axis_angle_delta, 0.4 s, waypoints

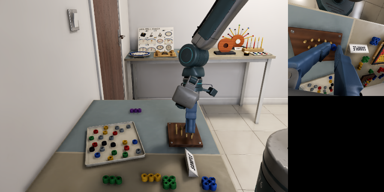R 396 -85 56, 0 26 -97, 2 97 25, 16. Base. Camera 426 544 432, 19 -91 -38, -98 -19 -3

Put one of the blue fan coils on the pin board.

position: 0.0 -0.2 -2.1; rotation: -0.11 -0.38 -0.92 0.1; gripper: 1.2
